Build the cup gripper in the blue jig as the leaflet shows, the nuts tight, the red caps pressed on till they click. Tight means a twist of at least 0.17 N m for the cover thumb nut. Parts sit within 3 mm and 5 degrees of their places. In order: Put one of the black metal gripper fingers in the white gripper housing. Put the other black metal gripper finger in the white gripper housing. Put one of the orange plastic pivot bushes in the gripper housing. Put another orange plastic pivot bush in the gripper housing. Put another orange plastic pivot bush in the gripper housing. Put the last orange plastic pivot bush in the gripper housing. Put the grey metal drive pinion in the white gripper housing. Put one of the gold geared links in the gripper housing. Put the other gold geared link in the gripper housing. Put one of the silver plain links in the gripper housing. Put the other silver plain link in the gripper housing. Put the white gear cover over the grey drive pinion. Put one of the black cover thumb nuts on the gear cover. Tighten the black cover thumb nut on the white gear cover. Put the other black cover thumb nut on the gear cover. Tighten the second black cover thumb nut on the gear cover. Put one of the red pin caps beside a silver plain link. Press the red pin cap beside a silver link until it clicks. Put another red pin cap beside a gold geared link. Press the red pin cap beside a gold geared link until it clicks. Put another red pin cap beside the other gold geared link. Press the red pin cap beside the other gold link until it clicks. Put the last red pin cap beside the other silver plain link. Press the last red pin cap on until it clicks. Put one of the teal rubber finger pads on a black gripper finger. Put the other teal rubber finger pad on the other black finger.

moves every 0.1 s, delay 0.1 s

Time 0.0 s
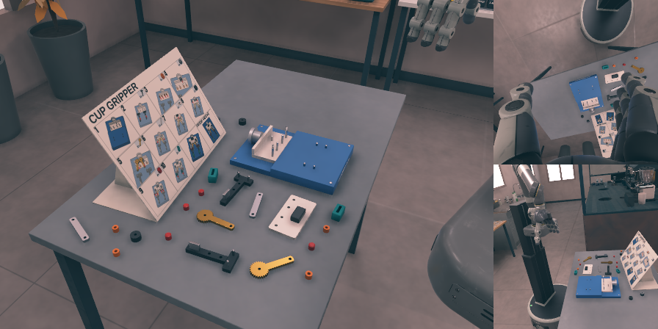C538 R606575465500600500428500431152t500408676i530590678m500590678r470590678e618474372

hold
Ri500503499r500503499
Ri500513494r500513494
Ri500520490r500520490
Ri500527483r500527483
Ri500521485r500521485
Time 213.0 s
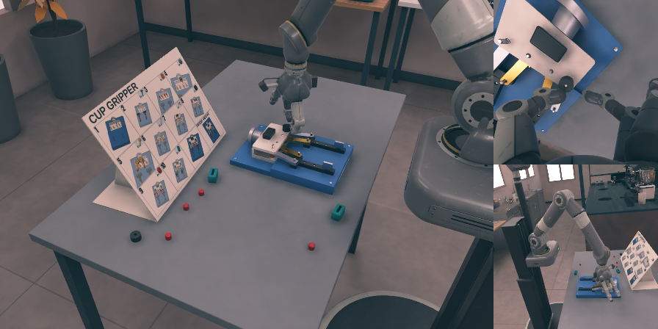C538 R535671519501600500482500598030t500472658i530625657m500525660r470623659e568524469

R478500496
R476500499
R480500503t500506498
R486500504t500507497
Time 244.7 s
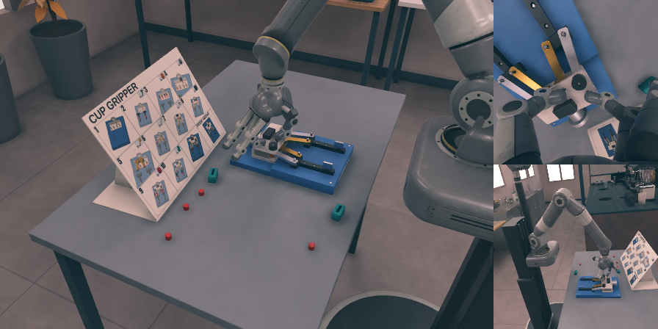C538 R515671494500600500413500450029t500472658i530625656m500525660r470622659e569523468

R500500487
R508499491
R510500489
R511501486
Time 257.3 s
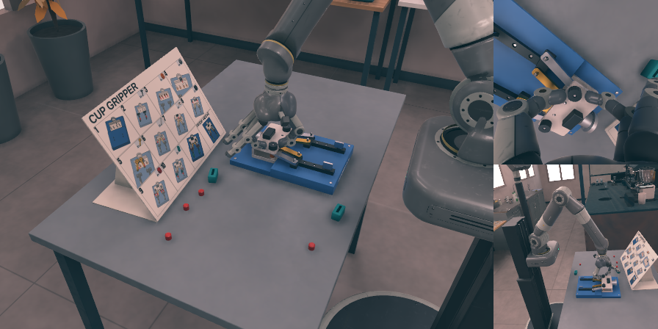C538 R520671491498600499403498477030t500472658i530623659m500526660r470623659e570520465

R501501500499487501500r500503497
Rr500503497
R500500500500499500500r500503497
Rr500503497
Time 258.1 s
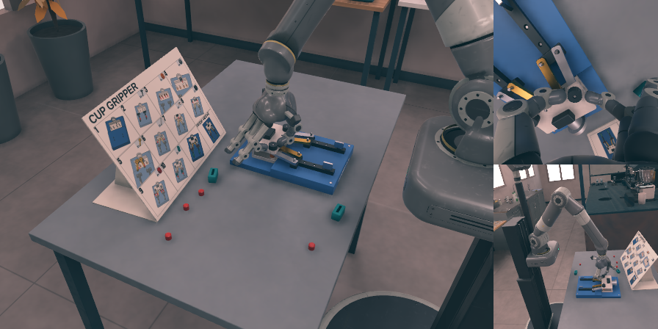C538 R520671491497600499411497455028t500473658i530623659m500525660r470618663e572520468

Rt500503500m500495500
Rt500498500m500495500
Rt500499500m500499500
Rt500504498i500501499m500493496r500504496
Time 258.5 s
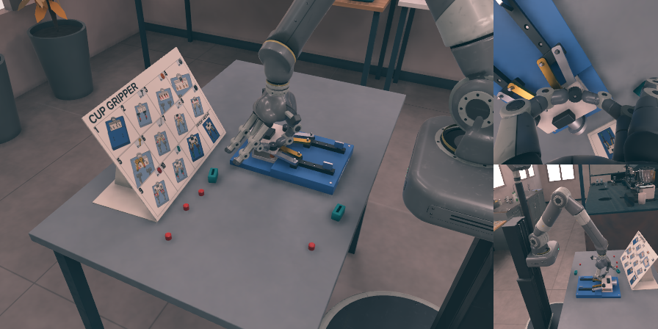C538 R520671491497600499411497455020t500475658i530622659m500519660r470619662e572520468

Rt500510495i500497502m500485491r500501499
R500500500500501500500t500514493i500494505m500479488r500497502
R500499500500505500500i500493506m500481489r500495504
R500499500500511500500t500514494i500494504m500479489r500495503
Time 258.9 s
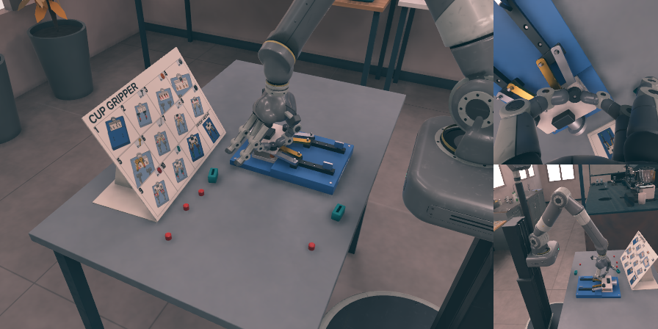C538 R520671491498600499411497455017t500477657i530616664m500517659r470615665e572521468

R500499500500518501500i500495503r500497502
R500499500500524501500i500495503r500498501
R500500500500528500500t500514493i500493504m500479488
R500500500500529500500i500492504
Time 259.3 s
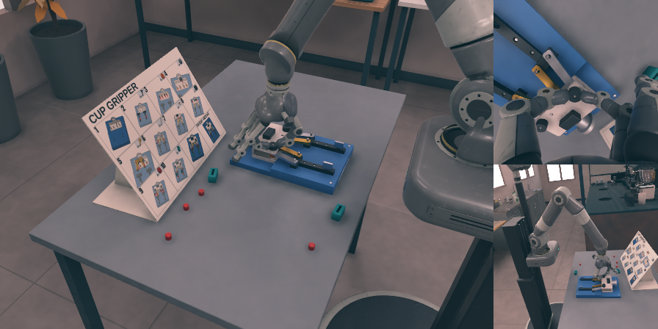C538 R520671491496600499402496479017t500477658i530609669m500518660r470606672e571520466

R500500499500525500500
R500500497500519499500i500494503r500504497
R499500496500511499500i500493503
R499500496
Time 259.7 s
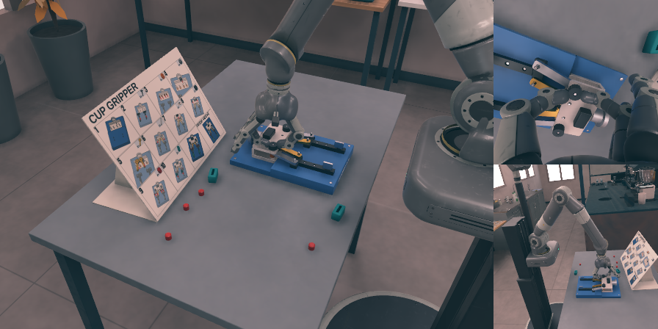C538 R520671492497600500401497516016t500477658i530601673m500518660r470603673e569520462

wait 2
Rt500507497m500489495r500503498
R499499496t500499500i500501500m500499500r500501500
R499498495t500498500m500501500
Rt500498500m500502500
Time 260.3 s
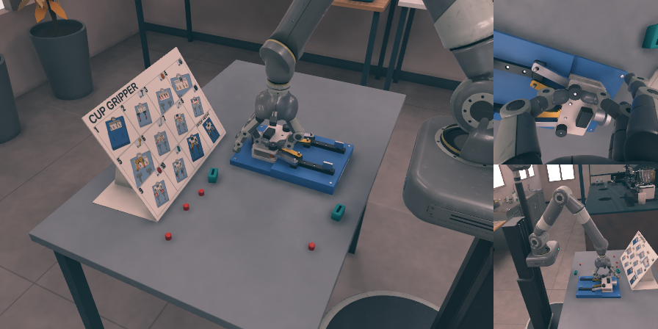C538 R520671492497600500402497519019t500476658i530596676m500519661r470601675e569519462

R499499498t500497499m500503499
R500499500t500495500i500508496m500506499r500507496
Ri500517490m500506500r500513491
Rt500499500i500517490m500504500r500511492
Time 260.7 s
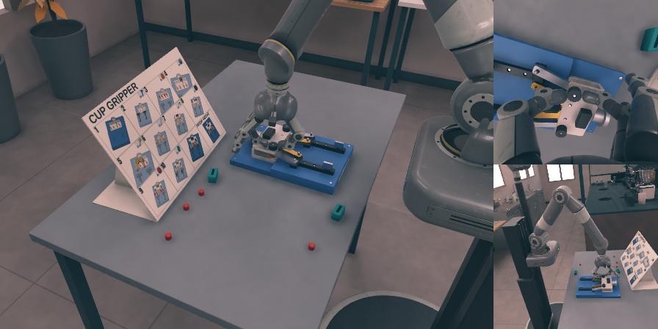C538 R520670491497600501402497519025t500473658i530598675m500522660r470604673e568519461

Ri500516489r500510492
Ri500513490r500511491
R500499500i500510492r500510492
R500498500
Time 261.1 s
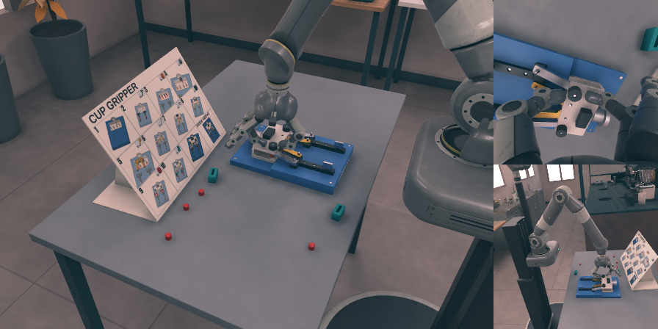C538 R520670491497600501402497519030t500472657i530618662m500526660r470617663e568519461

R500497500r500503497
R500493500
R499490499r500501499
R497489496
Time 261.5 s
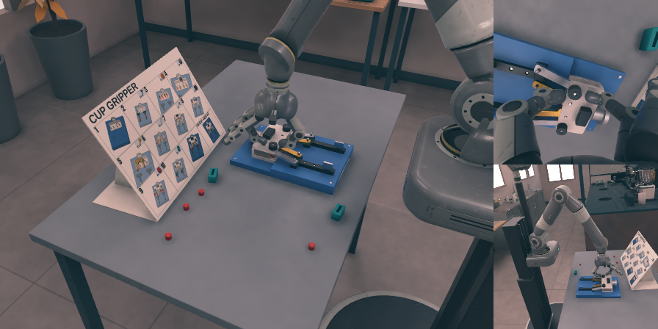C538 R520669491497600501402497519030t500472658i530624657m500526660r470624658e569518461

R493490492
R484491484500497500500
R477494475500493500500
R470496466500488499500
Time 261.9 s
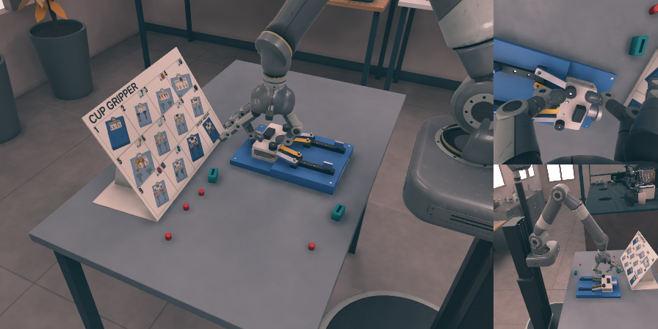C538 R515664485497600501401497516030t500472658i530624657m500526660r470625657e569516456

R464497461500485499500
R460498458500482499500
R459498456500479499500
R459498455500478499500
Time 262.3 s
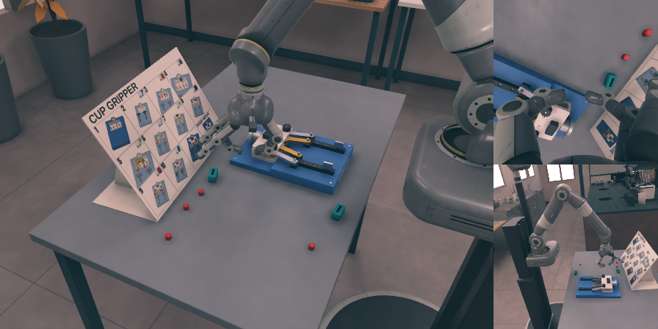C538 R501663470498600500400498495030t500472658i530624657m500526660r470625657e563518451

R459499455500478500500
R459500455500479500500
R459501456500481500500
R459502455500483500500
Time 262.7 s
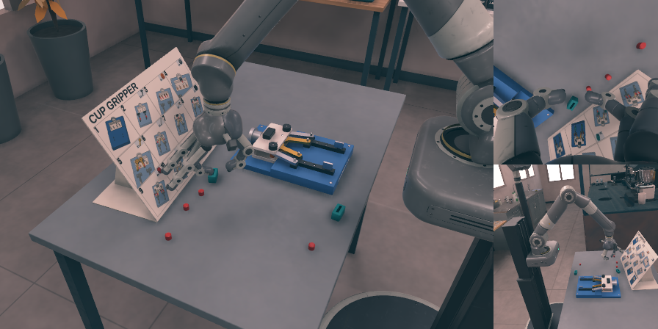C538 R484662450500600500407500462030t500472658i530624657m500526660r470625657e554524445

R459504456500486500500
R460507457500492500500
R463510460
R471516468
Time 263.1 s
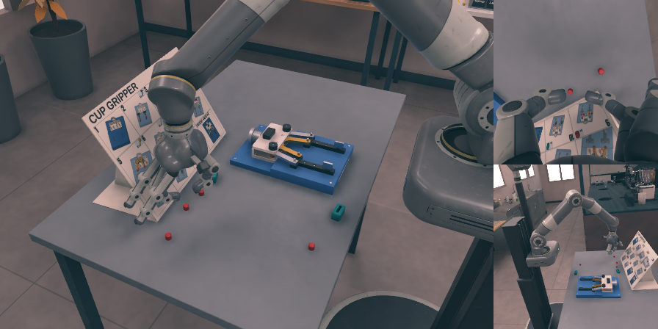C538 R464665427501600500417501444030t500472658i530624657m500526660r470625657e539537435

R481519478
R490517489
R496512497
R500507500
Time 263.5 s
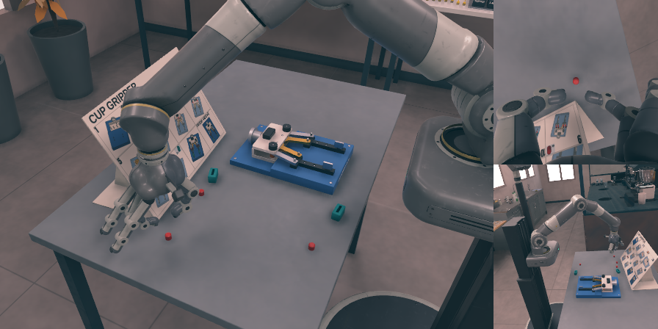C538 R456672419501600500417501444030t500472658i530624657m500526660r470625657e534544431

hold
hold
hold
R500505500t500501500m500498500
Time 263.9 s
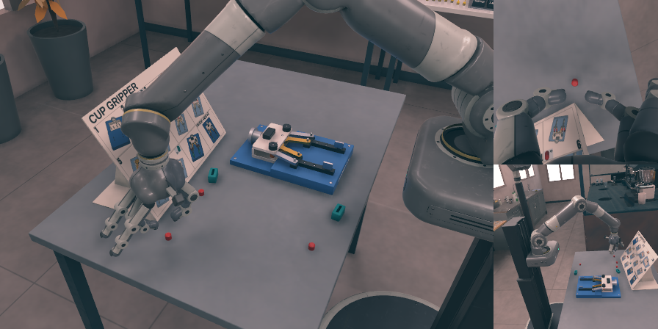C538 R456673419501600500417501444030t500472658i530624657m500526660r470625657e534544432

R500512500t500506498i500496503m500491496r500496504
R501519500t500501500i500501500m500498499r500500501
R501521500t500506498i500497503m500491497r500496504
R500518500t500501501i500503498m500501502r500501499
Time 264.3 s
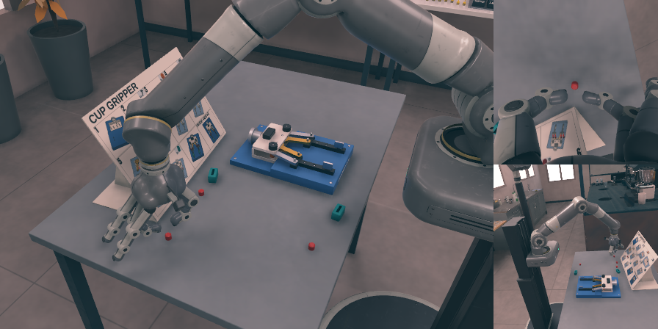C538 R457678419501600500417501444022t500475657i530622659m500521658r470623658e532547432

R500514500t500502499i500499501m500496499r500500499
R500509501t500499501i500502498m500504502r500503497
R501505501r500502498
R500502500
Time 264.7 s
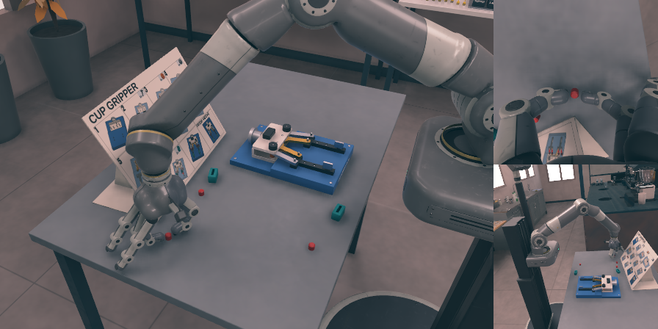C538 R457685419501600500417501444018t500477657i530622660m500519658r470623658e530551431

Ri500504496
hold
hold
R500500501t500505500i500503498m500496500
R500501501
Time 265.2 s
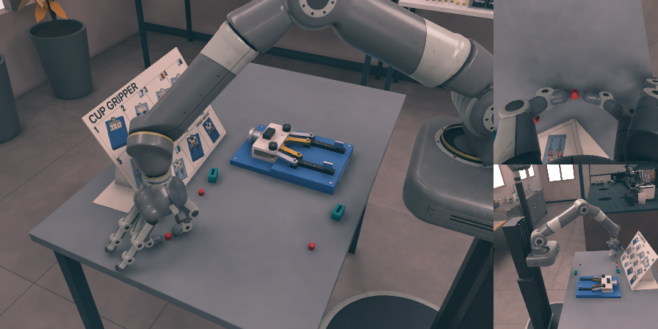C538 R457685419500600500417500444023t500476658i530622659m500522660r470624657e530551431

Rt500505500m500496500
R500501500t500503500m500496500
Rt500503500m500496500
Rt500503500m500496500
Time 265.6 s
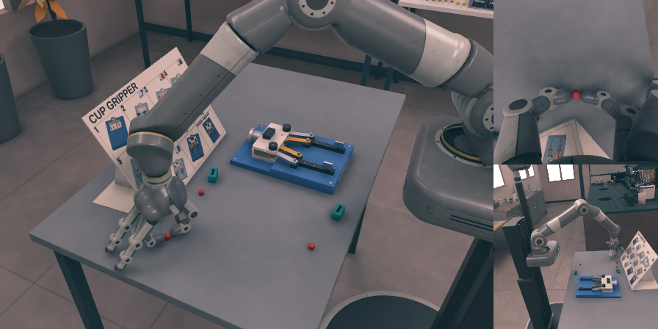C538 R457686419500600500417500444013t500481658i530624657m500517660r470624657e530552432

Rt500499499i500499501m500499499r500499501
Rt500499499i500494505m500498499r500494505
R500496500t500501499i500493506m500497499r500493506
R500490500i500492506r500492506
R501485500i500492506r500492506
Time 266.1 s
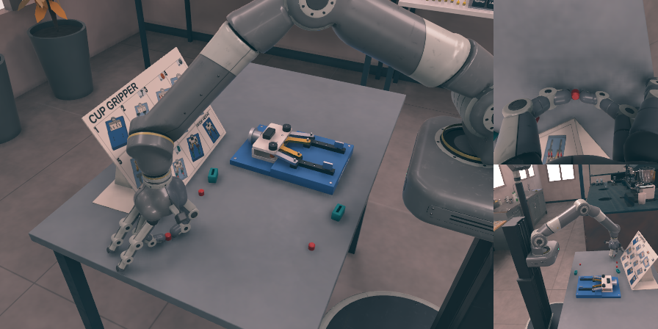C538 R456685419500600500417500444011t500480657i530619662m500516660r470619662e530550432

R503483502
R509486507i500496503r500496503
R517490512i500497502
R527492520500501500500
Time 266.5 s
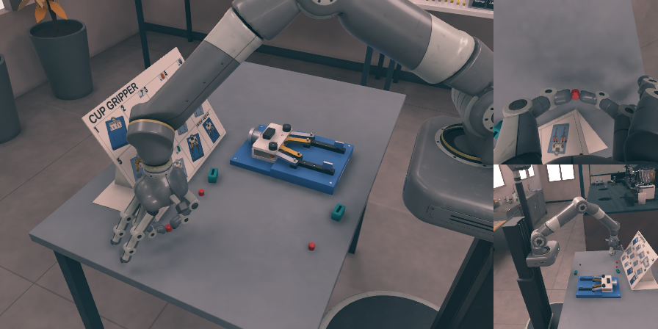C538 R458679420500600500417500444011t500481657i530612666m500516660r470612667e533546432

R534491526500503500500
R541490531500504500500
R547491535500504499500
R549491537500505499500
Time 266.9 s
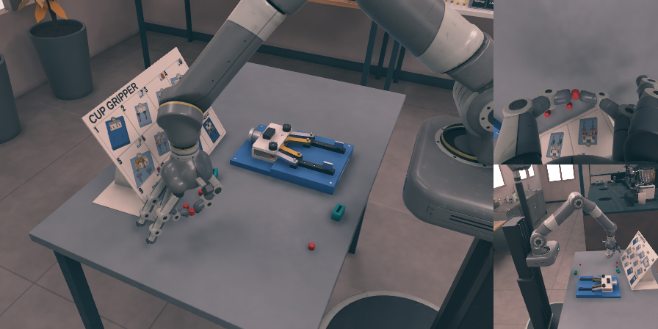C538 R472675431499600500415500447011t500481657i530611667m500516660r470612667e541535438

R548491536500506499500
R549491536500506499500
R549492537500505499500
R549492537500505499500
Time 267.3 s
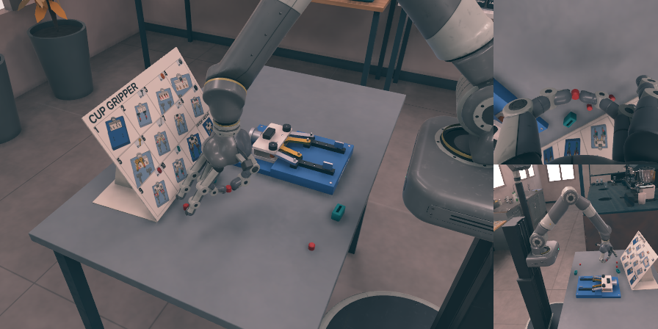C538 R497671450499600500411500455011t500481657i530611667m500516660r470611667e558521448

R549492536500506499500
R548493536500505499500
R547495535500504499500
R543497532500504499500
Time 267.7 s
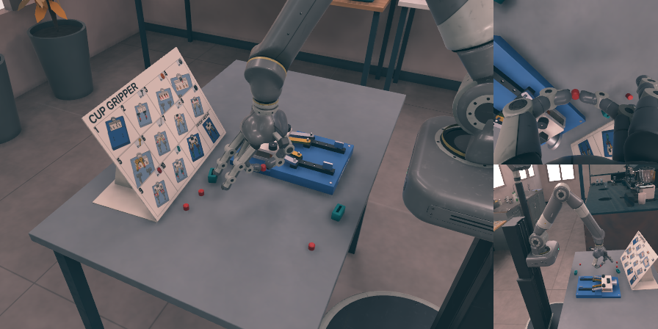C538 R515668464499600500408500461011t500481657i530611667m500516660r470611667e568516452

R537498528500503499500
R528501521500502499500
R519504514
R510507507
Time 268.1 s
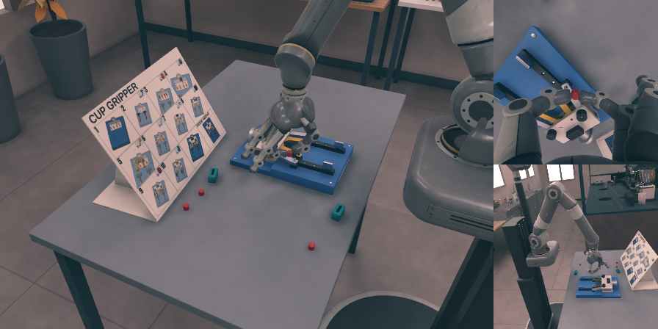C538 R531667477500600500406500466011t500481657i530611667m500516660r470611667e577512457

R503508503
hold
R500501500
R500500500501500500500
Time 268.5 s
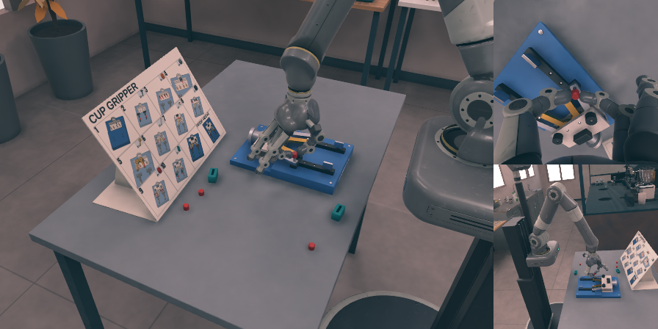C538 R534670479500600500406500466011t500481657i530611667m500516660r470611667e577514459

R500500500
hold
hold
R501501500
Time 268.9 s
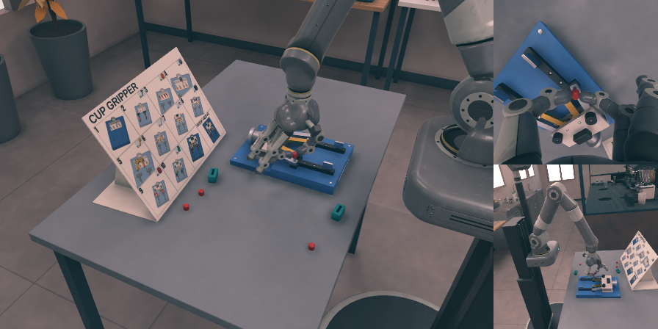C538 R534670479500600501406501466011t500481657i530611667m500516660r470611667e576514459

hold
R501502501
R500502501
R500503500
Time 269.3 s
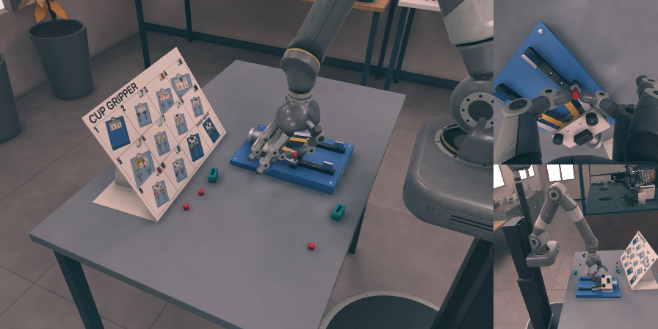C538 R534671479500600501406501466011t500481657i530611667m500516660r470611667e576514459

R500504499
R500504500m500497498r500499501
R500503500
hold
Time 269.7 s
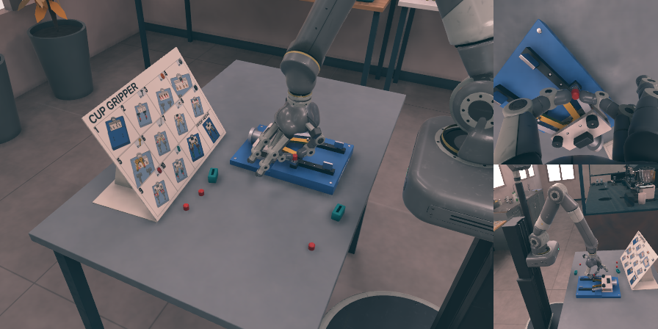C538 R534672479500600501406501466011t500481657i530611667m500516660r470611667e575515460

hold
hold
R500500500t500501500m500499499
Rt500500499m500499500
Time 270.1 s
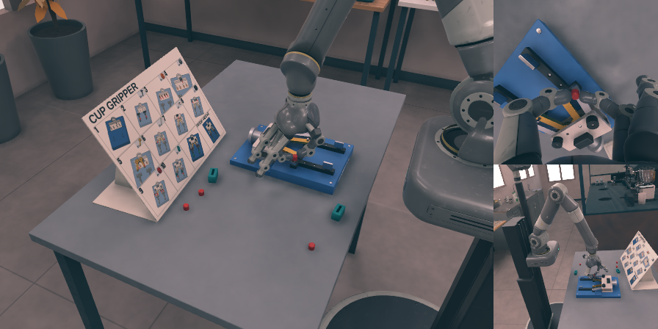C538 R534672479500600501406501466011t500481658i530611667m500516659r470611668e575515460

Rt500498500m500501500
Rt500497500m500503500
R500498500t500496500m500504500
R500496500t500496500m500504500
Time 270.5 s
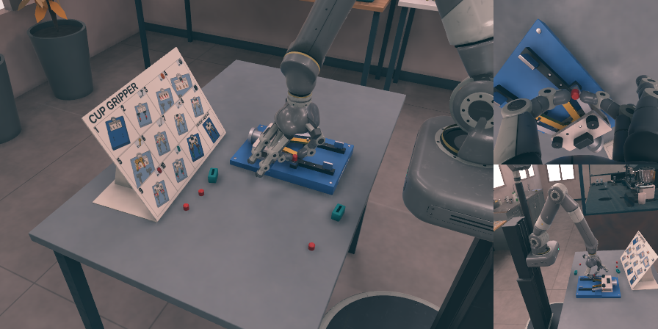C538 R534672479500600501406501466015t500479658i530611668m500517660r470611668e575515460

R501492500t500498500i500507495m500503500r500507495
R502489500i500510493m500502500r500510492
R505490502i500511492m500502500r500511492
R509494503i500507494r500508494
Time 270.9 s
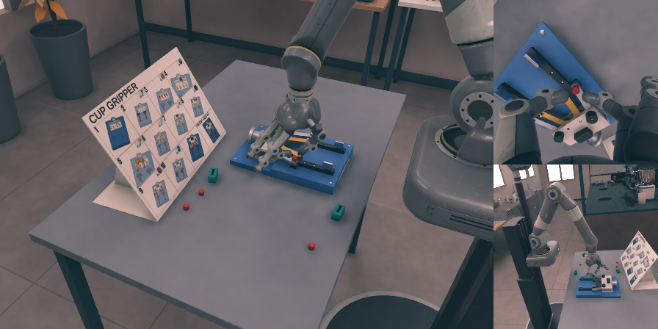C538 R535668479500600501406500466021t500476657i530619662m500521660r470618663e577513458

R511499503i500504497r500505496
R510502503i500502498
R507504503i500505496r500501499
R503506501
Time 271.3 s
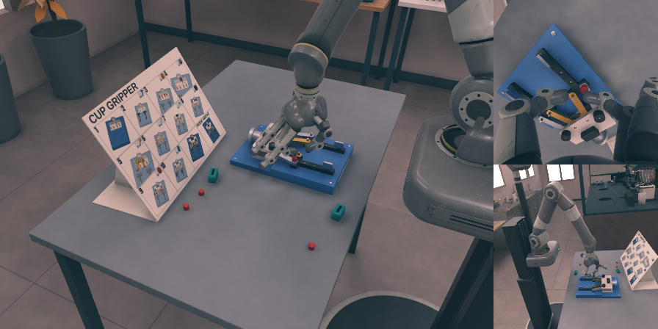C538 R539668481500600501406500466022t500476657i530622660m500522660r470624658e580512458

R500507500i500502498
R500506500
R501505500r500502498
R501506500m500501502
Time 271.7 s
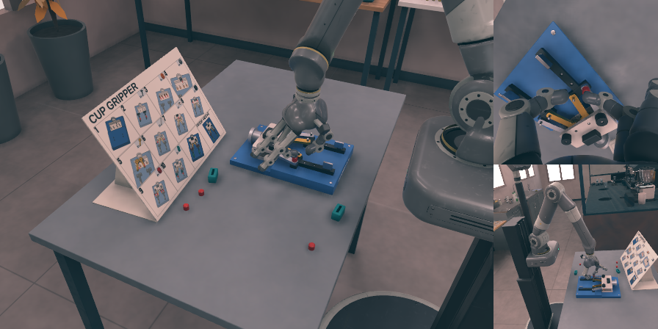C538 R539670481500600501406500466022t500476657i530625657m500521658r470623658e579513460

hold
Rm500501504
Rm500502504
Rm500502505
Rm500503505
R502501500
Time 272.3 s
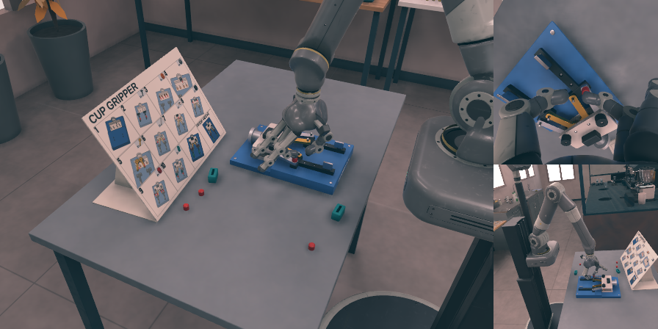C538 R539671481500600501406500466021t500476658i530624657m500521658r470623659e579513460

R502498500m500504505
R501495500m500503505
R500492499
R500490495m500501500
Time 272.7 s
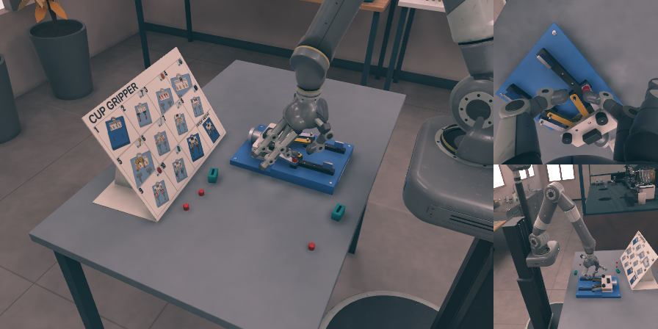C538 R540669481500600501406500466024t500476658i530624657m500523662r470623659e580512459

R500490489500501500500m500498497
R499493478500504500500
R498497467500507500500
R499500456500512500500
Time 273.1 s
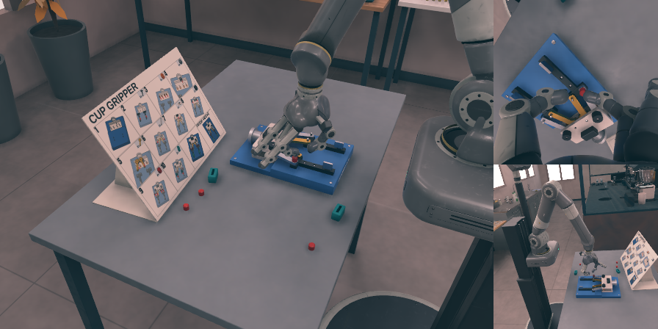C538 R539665474500600501405500470023t500476657i530624657m500522661r470623659e582509452

R499502450500516500500m500500499
R499504446499518500500
R498505445499519500500
R499505447500519500500
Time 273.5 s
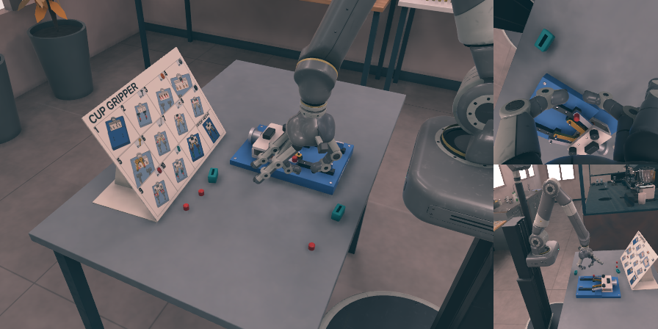C538 R539666454500600501400500491022t500476658i530625657m500522660r470623659e579507443

R499506448500519500500
R499506449499518500500
R499507450499516500500
R499507456499513501500
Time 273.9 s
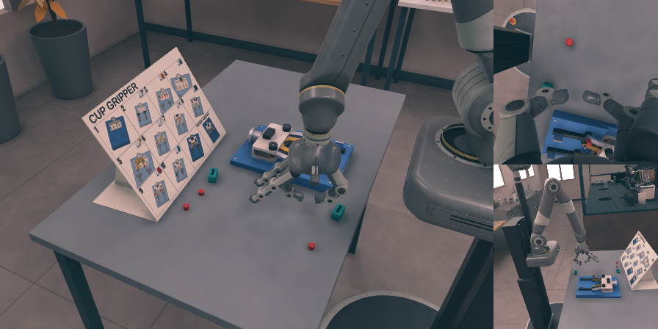C538 R539669431501600501402501520022t500476658i530625657m500522660r470623659e575507429

R499507463499509501500
R500507475499505500500
R500507486
R500505493
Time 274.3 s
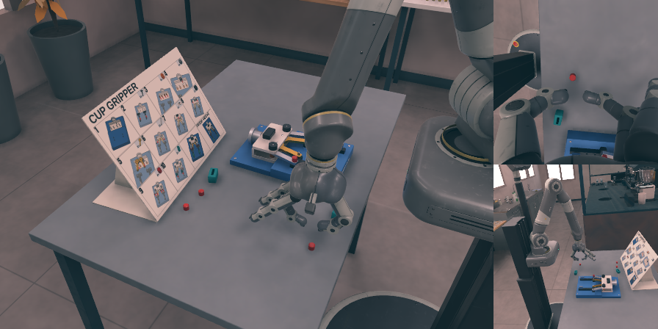C538 R539672415500600501406500534022t500476658i530625657m500522660r470623659e571509419

hold
hold
R500500501
R501506500
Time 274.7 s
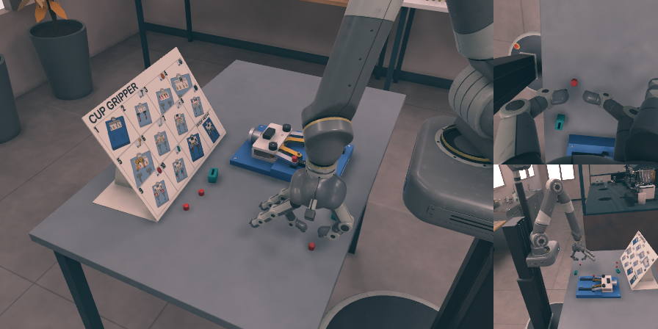C538 R539673413500600500406500534022t500476658i530625657m500522660r470623659e570510418

R501513499
R501519499
R500521500
R500518501
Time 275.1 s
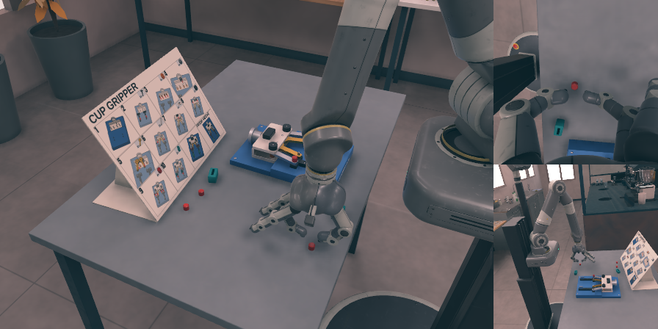C538 R539678413501600500406501534022t500476658i530625657m500522660r470623659e564514417

R500513500
R501509500
R500505500
R500502500
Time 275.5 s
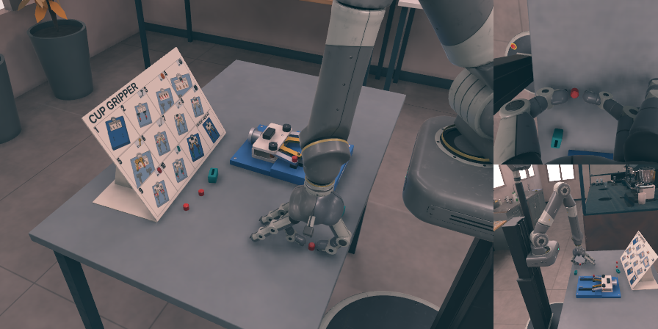C538 R540685413501600500406501534022t500476658i530625657m500522660r470623659e557518416

hold
hold
R500501500t500505500m500495500r500502498
hold
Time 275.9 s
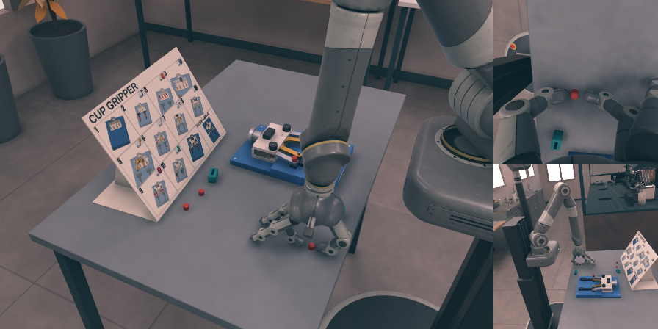C538 R540686413500600500406500534021t500477658i530625657m500521660r470623659e556519416

R500501500m500495500
R501501501t500503500m500495500
R501501501t500503500m500495500
Rt500499500m500499500
